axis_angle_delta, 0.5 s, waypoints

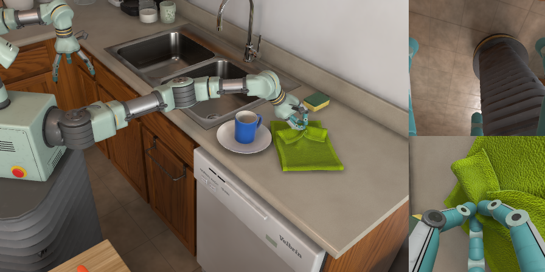R 361 -920 54, 16 -65 -75, -16 73 -67, 3, tips 0 -9 147, 10 3 148, -8 3 147. L 489 -14 130, 0 0 -100, 0 -100 0, 142, tips 0 82 147, 71 -41 147, -71 -41 147. Camera -857 -703 936, 78 9 -62, 12 -99 1

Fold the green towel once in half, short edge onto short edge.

right position: 0.5 0.2 -1.2; rotation: 0.14 0.19 0.97 0.5; gripper: 3.6; thumb: 0.0 2.9 -2.0; index: -3.5 -1.8 -3.0; middle: 3.4 -1.8 -3.0
left position: 0.0 0.0 0.0; rotation: -0.80 -0.60 0.06 0.1
